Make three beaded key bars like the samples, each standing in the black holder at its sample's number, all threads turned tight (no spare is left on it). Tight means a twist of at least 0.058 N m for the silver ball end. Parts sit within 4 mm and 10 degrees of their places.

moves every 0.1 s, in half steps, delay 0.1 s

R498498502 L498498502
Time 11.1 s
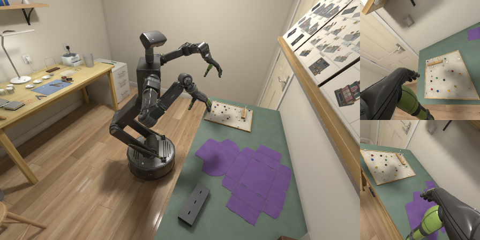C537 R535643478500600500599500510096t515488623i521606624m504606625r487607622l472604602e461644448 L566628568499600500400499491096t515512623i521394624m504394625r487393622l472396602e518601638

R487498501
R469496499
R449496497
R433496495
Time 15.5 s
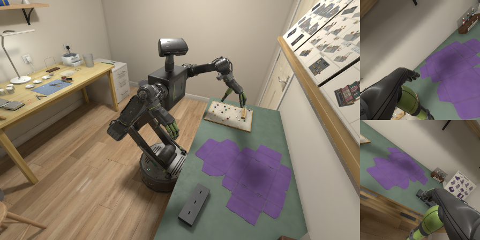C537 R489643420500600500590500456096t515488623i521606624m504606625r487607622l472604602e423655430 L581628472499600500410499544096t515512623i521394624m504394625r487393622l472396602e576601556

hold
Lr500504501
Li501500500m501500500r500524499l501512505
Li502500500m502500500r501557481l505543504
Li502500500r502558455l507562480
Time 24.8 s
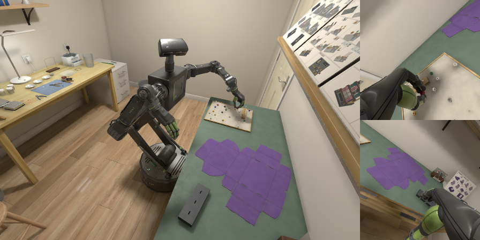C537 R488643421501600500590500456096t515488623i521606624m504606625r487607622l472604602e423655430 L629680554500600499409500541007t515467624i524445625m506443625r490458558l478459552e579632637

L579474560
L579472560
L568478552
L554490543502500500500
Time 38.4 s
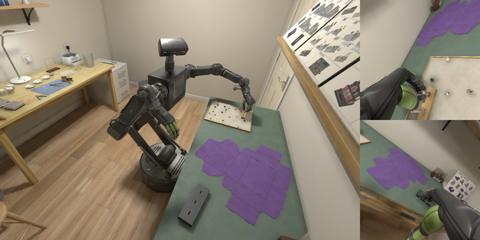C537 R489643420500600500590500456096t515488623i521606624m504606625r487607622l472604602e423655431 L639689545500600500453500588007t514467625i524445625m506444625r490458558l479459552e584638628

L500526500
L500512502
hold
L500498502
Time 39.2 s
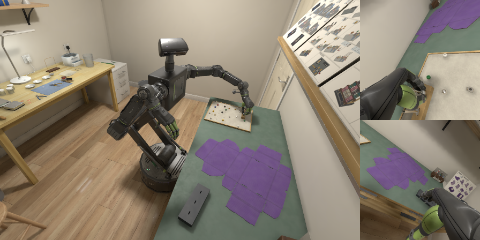C537 R489643420500600500590500456096t515488623i521606624m504606625r487607622l472604602e423655431 L639694545500600500453500588008t514467625i524444625m506444626r490458558l479459552e584639628

Lt500503500i500497500m500497500
Lt500505500i500495500m500495500
Lt500507500i500490500m500490500r500502503l500501502
Lt500503500i500493500m500493500r500502504l501503503
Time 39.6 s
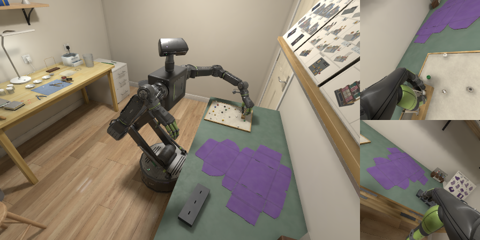C537 R489643420500600500590500456096t515488623i521606624m504606625r487607622l472604602e423655431 L640694545500600500453500588019t514472625i524438626m506438626r490458558l479459553e584639628

Lr500503504l501502504
Lt501499500r500501503l501502503
Lm500501500r500500502l500500502
L500494502r500500502l500500502
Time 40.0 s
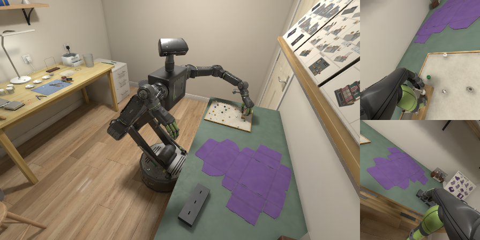C537 R489643420500600500590500456096t515488623i521606624m504606625r487607622l472604602e423655431 L640694545500600500453500588024t515473625i524434625m506434626r490461563l479462557e584639628

L500474502r500500502
L498450502l500500502
L495430503r500499501
L488420508r500499501
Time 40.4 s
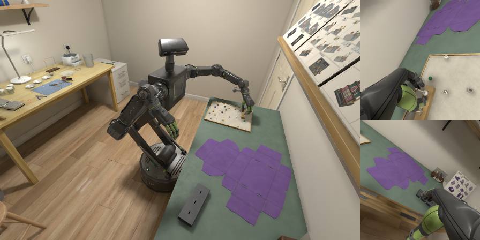C537 R489643420500600500590500456096t515488623i521606624m504606625r487607622l472604602e423655431 L639687545500600500453500588023t515473625i524434625m506435626r490461565l479461559e584636628

L474432517e489472524
L455456527e481480539
L436486539e466492554
L422510546e455500566
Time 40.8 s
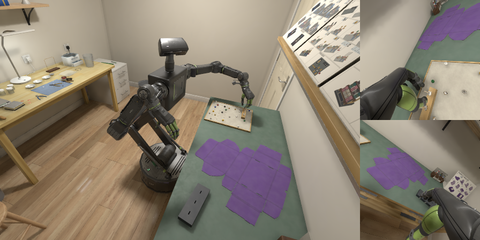C537 R489643420500600500590500456096t515488623i521606624m504606625r487607622l472604602e423655431 L632675549500600500453500588023t515473625i524434625m506435626r490460566l479461559e580632636

L415522551
L410528554
L410528554
L410530554
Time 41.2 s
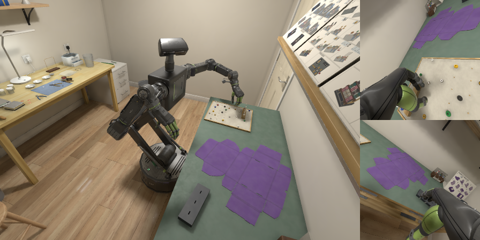C537 R488643421500600500590500456096t515488623i521606624m504606625r487607622l472604602e423655431 L614680560501600500453501588023t515473625i524434625m506435626r490460566l479461559e567633651

L410530554
L411530552
L420526546
L435522537
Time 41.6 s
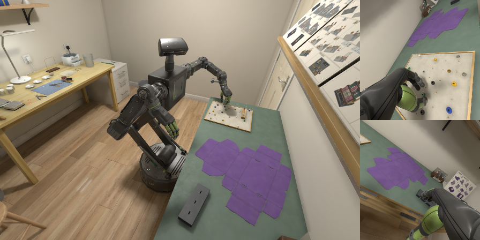C537 R488643421501600500590500456096t515488623i521606624m504606625r487607622l472604602e423655431 L593687572501600499453501588023t515473625i524434625m506435626r490460566l479461559e550632663

L455516527
L474510517
L488504508
hold
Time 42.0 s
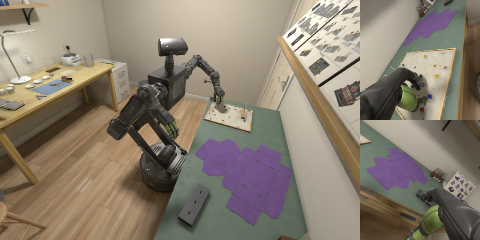C537 R488643421501600500590499456096t515488623i521606624m504606625r487607622l472604602e423655431 L586689576500600499453501588023t515473625i524434625m506435626r490460566l479461559e542631666

hold
hold
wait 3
L504500499
hold
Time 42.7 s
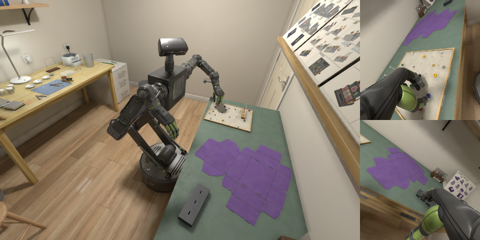C537 R488643421501600500590500456096t515488623i521606624m504606625r487607622l472604602e423655431 L586689576500600500453500588023t515473625i524434625m506435626r490460566l479461559e543631666

hold
hold
L504520501
L506540501
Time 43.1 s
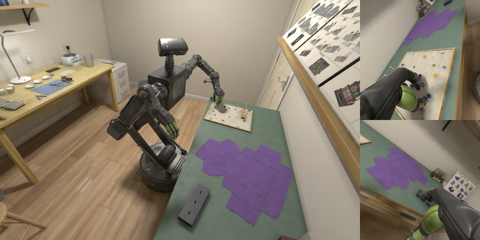C537 R488643421501600500590500456096t515488623i521606624m504606625r487607622l472604602e423655431 L586690576500600499453501588023t515473625i524434625m506435626r490460566l479461559e543631666

L504544501
L502538500
L502530500
L502522500
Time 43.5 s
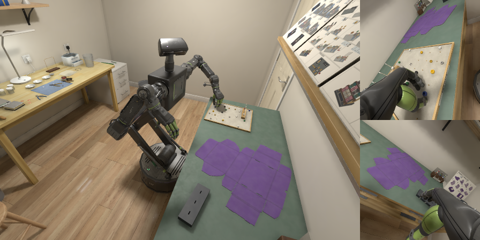C537 R488643421501600500590500456096t515488623i521606624m504606625r487607622l472604602e423655431 L586699577500600500453500588023t515473625i524434625m506435626r490460566l479461559e545632665

L502512500
hold
Lt500499500
hold
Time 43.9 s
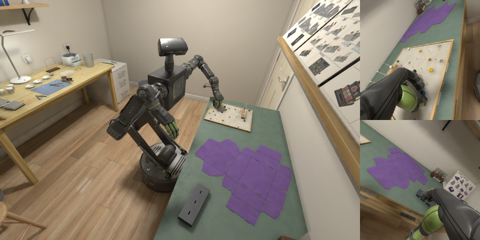C537 R488643421501600500590499456096t515488623i521606624m504606625r487607622l472604602e423655431 L586700577500600500453500588023t515473625i524434625m506435626r490460566l479461559e546632665

Lt500494500i500505500m500506500
hold
Lt500493500i500506500m500506500
Lt500492499i500506500m500506499
L502506498t500491499i500506500m500506499
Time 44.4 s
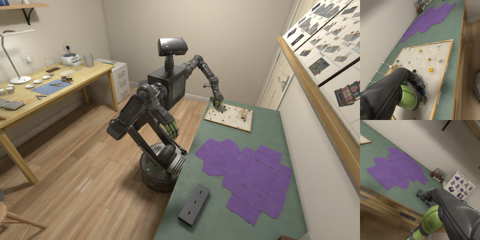C537 R488643421501600500590499456096t515488623i521606624m504606625r487607622l472604602e423655431 L586700577500600500453500588014t515471626i524441626m506442626r490460566l479461559e546632665

Lt500490499i500506500m500506500
Lt500496499i500506500m500505500
Lt501491498i499502499m500501499
Lt501487496i498503498m500502498r500500497l500499498
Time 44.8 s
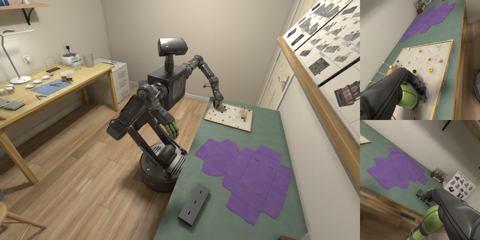C537 R488643421501600500590499456096t515488623i521606624m504606625r487607622l472604602e423655431 L586700577500600500453500588009t514470626i524446626m506446626r490460566l479461559e546632665

Li499501498m500501498l501500497
Lt501486496i499504498m500504498r500500497l501499497
Li499506498r500500497l501499498
Lt501489497r500500497l500500498
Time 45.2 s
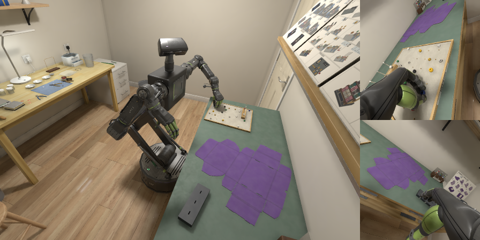C537 R488643421501600500590499456096t515488623i521606624m504606625r487607622l472604602e423655431 L586700577500600500453500588007t515467625i524444626m506445625r490460561l479460556e546632665

Lr500500497l500500498
hold
Lr500499498l500499498
L502504500
L502496500
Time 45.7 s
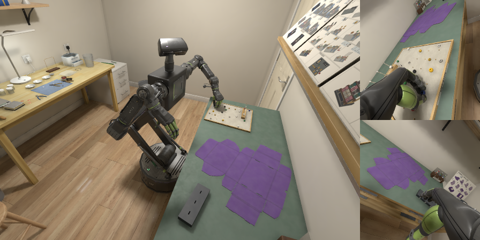C537 R488643421501600500590499456096t515488623i521606624m504606625r487607622l472604602e423655431 L586700577500600500453500588007t515467625i524445626m506445625r490459558l479460553e546632665

L502484500r499499499l500499499
L505466497
L514454491
L542456477
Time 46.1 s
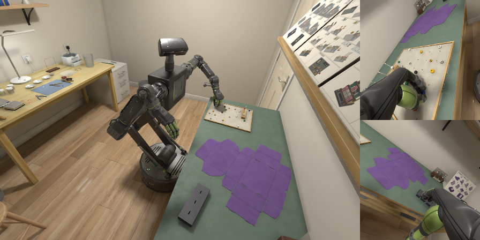C537 R488643421501600500590499456096t515488623i521606624m504606625r487607622l472604602e423655431 L588694576500600500453500588007t515467625i524445626m506445625r490458558l478459552e545632665

L571464458
L587466448
L590468446e581506448
L589468448e576500445
